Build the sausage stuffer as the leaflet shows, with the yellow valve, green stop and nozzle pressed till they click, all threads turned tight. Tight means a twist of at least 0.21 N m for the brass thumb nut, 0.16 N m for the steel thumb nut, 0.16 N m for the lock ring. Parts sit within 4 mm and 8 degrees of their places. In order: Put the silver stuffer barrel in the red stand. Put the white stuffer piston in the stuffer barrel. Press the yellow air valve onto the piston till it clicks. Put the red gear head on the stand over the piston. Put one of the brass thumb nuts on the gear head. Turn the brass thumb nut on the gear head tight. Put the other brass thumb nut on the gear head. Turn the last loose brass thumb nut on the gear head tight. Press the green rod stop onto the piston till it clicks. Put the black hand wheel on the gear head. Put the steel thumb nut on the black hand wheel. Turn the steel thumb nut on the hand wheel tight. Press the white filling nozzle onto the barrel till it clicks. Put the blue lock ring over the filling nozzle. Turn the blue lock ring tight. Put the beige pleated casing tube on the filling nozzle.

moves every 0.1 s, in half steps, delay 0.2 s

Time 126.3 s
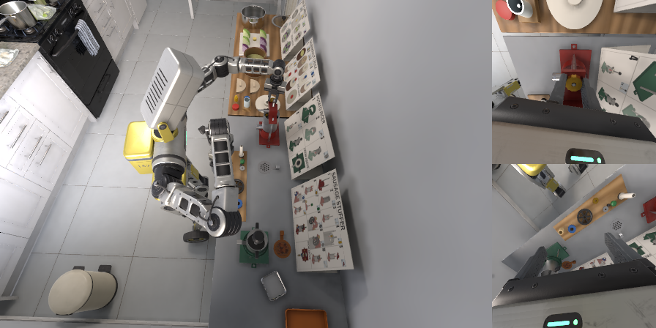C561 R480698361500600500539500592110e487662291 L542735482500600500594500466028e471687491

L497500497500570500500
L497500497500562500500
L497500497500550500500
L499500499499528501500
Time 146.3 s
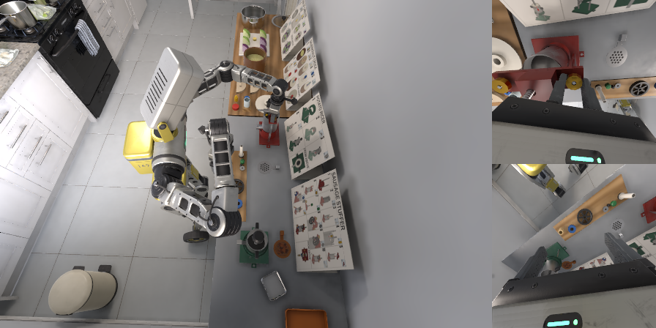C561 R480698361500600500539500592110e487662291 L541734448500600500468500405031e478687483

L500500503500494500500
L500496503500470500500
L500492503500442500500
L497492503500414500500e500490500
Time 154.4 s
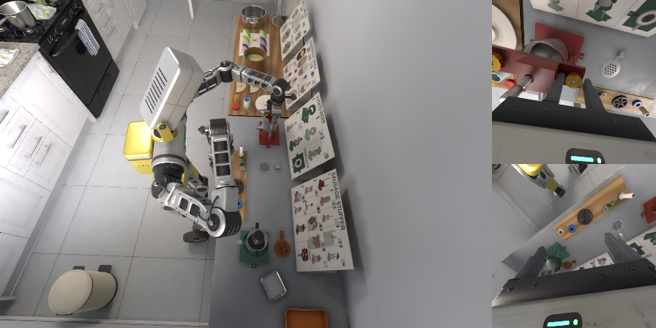C561 R480698361500600500539500592110e487662291 L541734448500600500510501400036e479687483

L501500499500386500500
L500500500500386500500
L499500501500386500500e497494503
L500500500500386500500
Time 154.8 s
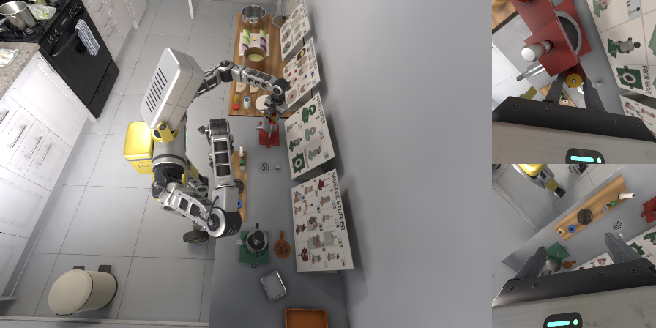C561 R480698361500600500539500592110e487662291 L541734448500600500581500442036e478687483

L500500500500386500500
L500500500500386500500e500496500
L500500500499388501500
L500500500499388499500
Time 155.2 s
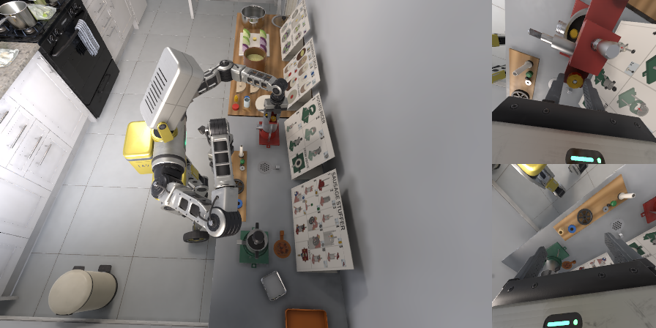C561 R480698361500600500539500592110e487662291 L541734448500600500594500534036e478686483

L500502500500386500500e500498500
L500500500500386500500
L500498500500386500500e497492500
L500500500499386499500
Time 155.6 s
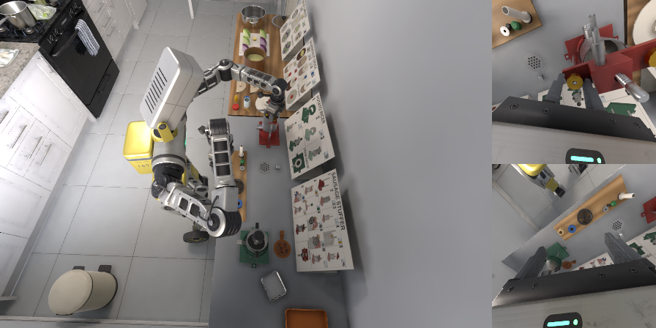C561 R480698361500600500539500592110e487662291 L541734448501600500546500589036e478686483

L500500500499386499500
L500500500499386501500e503496497
L500500500499386501500
L500500500500386500500
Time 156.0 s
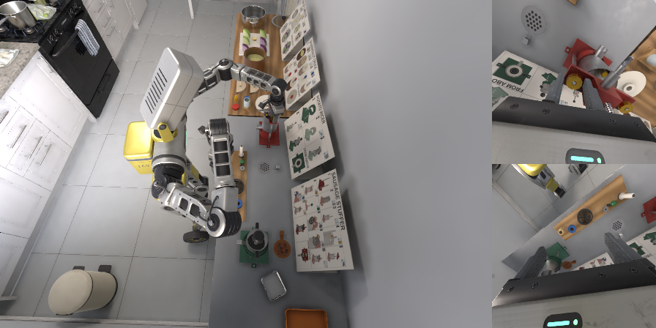C561 R480698361500600500539500592110e487662291 L541734448501600501453500588036e478685483

L500500500500386500500e499494499
L500500500499386499500
L500502500499398499500
L500508500500418500500
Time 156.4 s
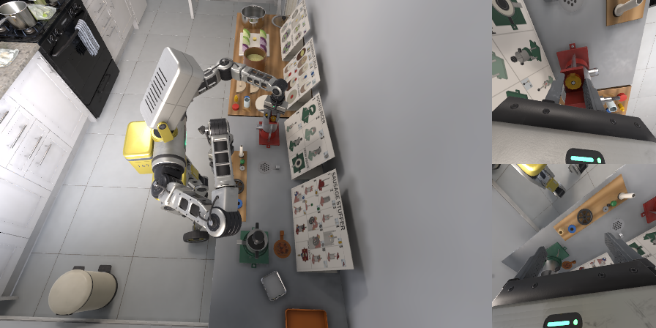C561 R480698361500600500539500592110e487662291 L541734448501600501402500522036e478684483

L500508500500446500500e501496499
hold
L500500500500496500500
hold
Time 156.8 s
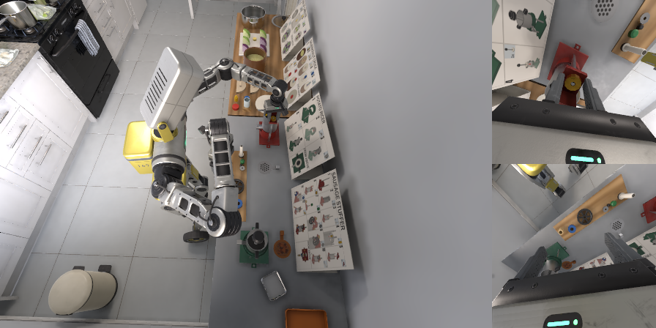C561 R480698361500600500539500592110e487662291 L541735448500600501402501480036e478684483

L500500500500500500464
L500500500
hold
hold
hold
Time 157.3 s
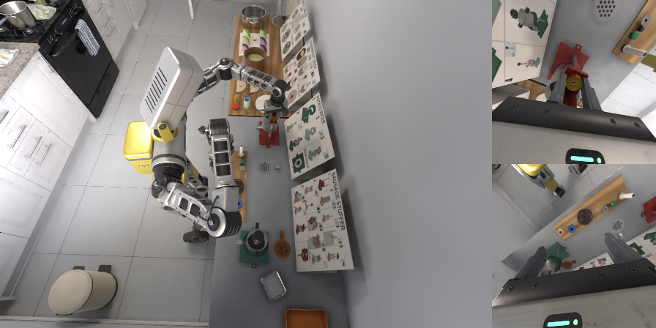C561 R480698361500600500539500592110e487662291 L541735448501600501402501480028e478684483

L499500499500518500500
L499500499500546500500
L497500500500574500500
L497500500501596501500
L499500499501608501500e500502500
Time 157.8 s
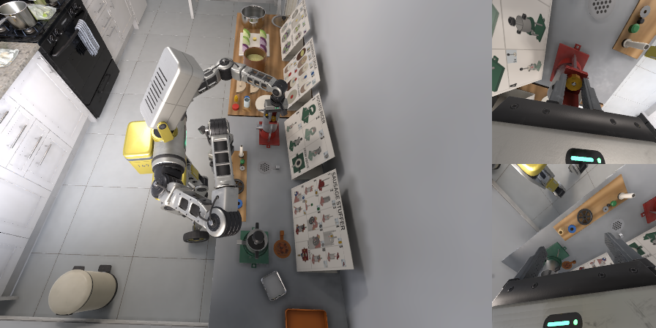C561 R480698361500600500539500592110e487662291 L541735448501600501400501503028e478685483

L499500499500610500500
L499500499500610500500
L499500499500612500500e499500501
L499500499501612501500
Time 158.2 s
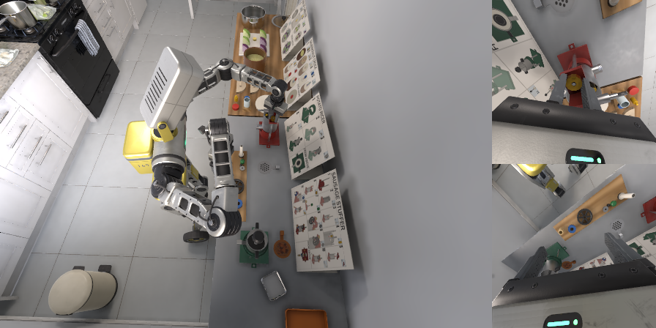C561 R480698361500600500539500592110e487662291 L541735448501600501432500573028e478686483

L499500499501610501500
L499500499500610500500
L499500499500612500500e499500501
L500500497500612500500
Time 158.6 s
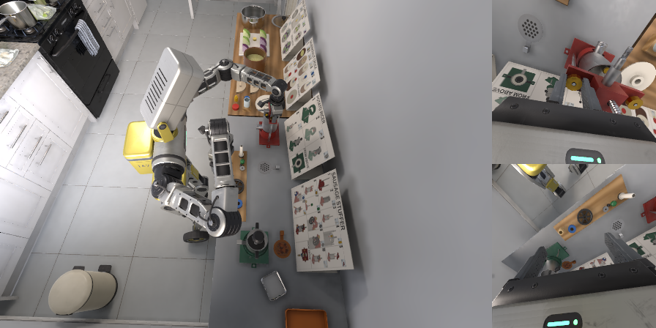C561 R480698361500600500539500592110e487662291 L541735448501600500498500600028e478686484

L500500497500612500500
L498500496501610499500
L498500496501610499500e501498499
L498500496500612500500
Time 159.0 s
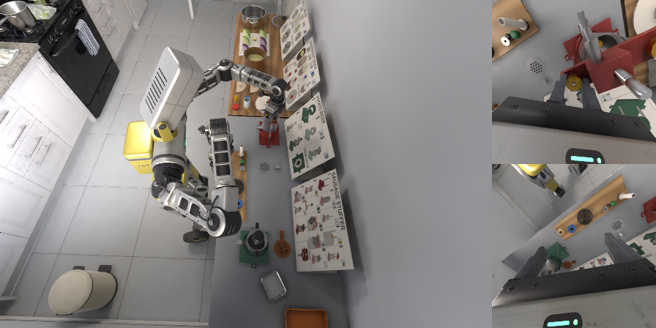C561 R480698361500600500539500592110e487662291 L541735448501600499573500568028e478687483

L498500496500612500500
L497500497501612499500
L497500497501612499500e500498500
L497500497500600500500
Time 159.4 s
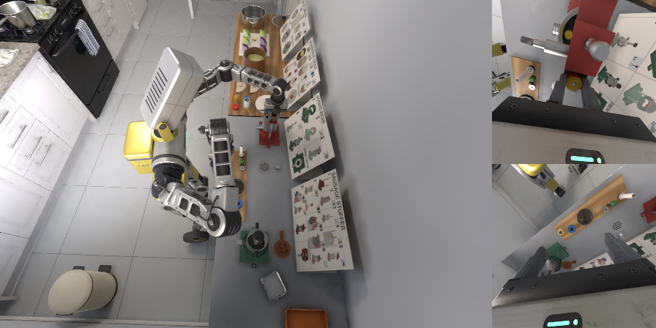C561 R480698361500600500539500592110e487662291 L541735448500600499598500481028e478688483

L497500497500582500500
L497500497500568500500
L497500497500560500500
L497500497500542500500
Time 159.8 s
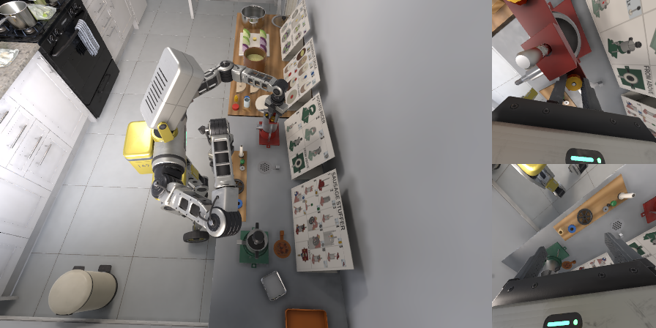C561 R480698361500600500539500592110e487662291 L541735448500600500564500423028e478688483

L497500497500520500500
hold
hold
L497500497500502500510
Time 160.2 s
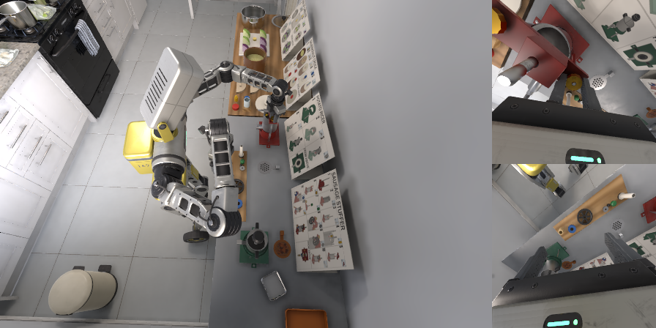C561 R480698361500600500539500592110e487662291 L541735448500600500544500410028e478688483

L497500497500502500508
L497500500
hold
hold
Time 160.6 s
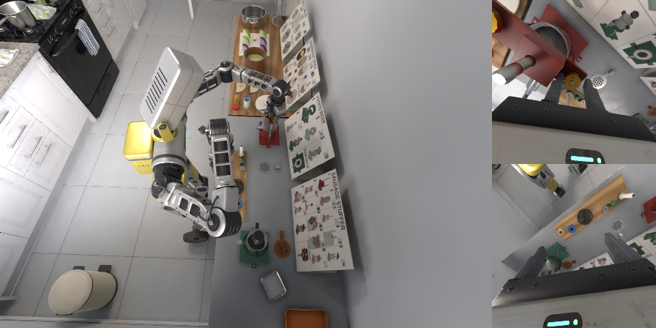C561 R480698360500600500539500592110e487662291 L541735448500600500543500410036e478688483

hold
L500478503
L499458499501496501500e501474493
L497466483500490500500
